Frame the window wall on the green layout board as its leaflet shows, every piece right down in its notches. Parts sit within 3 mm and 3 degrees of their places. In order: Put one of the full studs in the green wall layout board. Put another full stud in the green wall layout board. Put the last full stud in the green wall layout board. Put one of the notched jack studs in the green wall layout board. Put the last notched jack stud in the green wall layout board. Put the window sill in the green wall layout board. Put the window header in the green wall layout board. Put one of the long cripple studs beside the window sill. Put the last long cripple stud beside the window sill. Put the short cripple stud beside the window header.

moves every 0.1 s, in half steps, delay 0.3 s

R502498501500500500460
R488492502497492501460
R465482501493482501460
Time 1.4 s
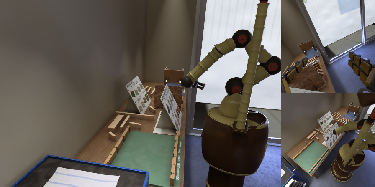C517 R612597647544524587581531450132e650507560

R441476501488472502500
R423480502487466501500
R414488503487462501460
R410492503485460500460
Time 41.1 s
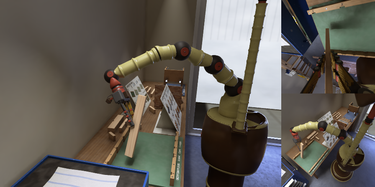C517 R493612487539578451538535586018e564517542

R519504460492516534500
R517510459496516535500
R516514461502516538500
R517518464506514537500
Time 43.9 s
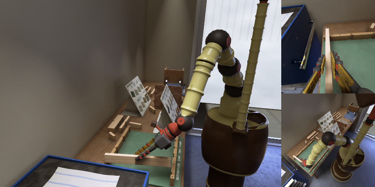C517 R503644461429570511520505598018e593509497

hold
hold
R502496501
hold
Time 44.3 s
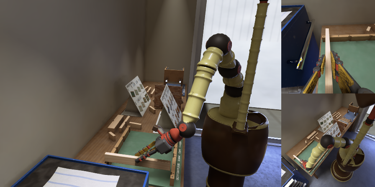C517 R503646461428567516522500598018e593512494

hold
R501496503
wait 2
R502494501
hold
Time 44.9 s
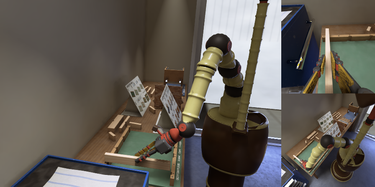C517 R503646461428567516522500598018e593512494

hold
R506498500501500503500
R509500499501502503500
R514502497498502504500
R514500497
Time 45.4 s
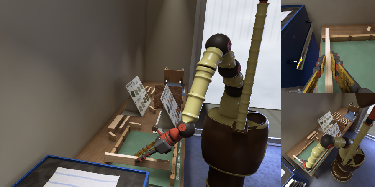C517 R503646461428567516522500598018e592512494

R512502498499502502500
R506504500
R504508502
R502508501
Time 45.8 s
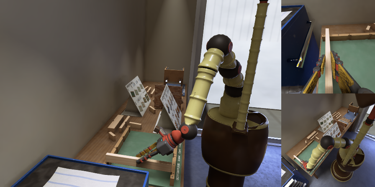C517 R505647460427566517523501597018e593513492

R502506501
R501504498498498499500
R502502494
R499502497499498497500
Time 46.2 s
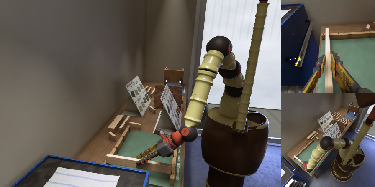C517 R505650460427566517524501597018e593515491

R496504500499500497500
R496506500
R496508500500500500500
R498512504499500502500
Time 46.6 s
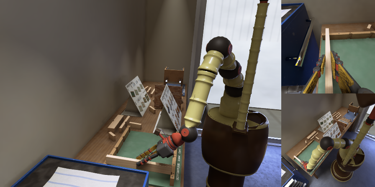C517 R505650460427566517523501597018e592516491

R500514506498498504500
R501516509
R501514507
R504506502
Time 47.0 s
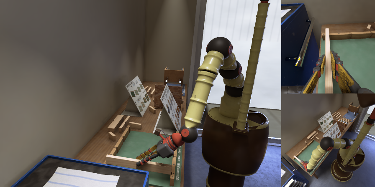C517 R505650460426565517523501597018e592516491

R510502498500502500500
R508500497
hold
hold
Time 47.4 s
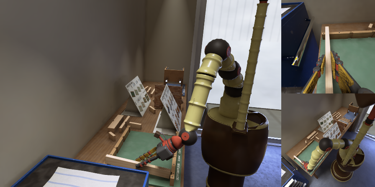C517 R504654460425564517522501597018e591518489

R502482501500500496500
R501468503498500490500
R501454503496502488500
R502454505496502488500
